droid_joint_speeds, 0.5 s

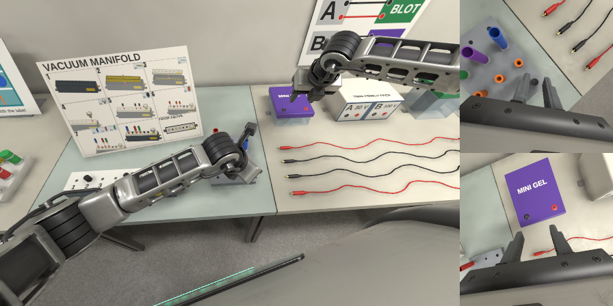R joints 73 71 -84 105 -122 67 61, 498 -387 165, 43 -16 -89, -35 -94 0, 50. L joints 45 1 -79 90 -143 69 16, 365 -166 59, 20 -45 -87, -91 -41 0, 25. Torso joints 474. Base. Head -18 54. Camera 109 -23 537, 56 -18 -81, -31 -95 0

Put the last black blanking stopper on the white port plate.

[0.00, 0.00, 0.00, 0.00, 0.00, 0.00, 0.00, 0.55, -0.05, 0.00, -0.04, -0.09, -0.04, -0.10, -0.03, 0.80, 0.000, 0.000, 0.000, 0.000, 0.00, 0.00]
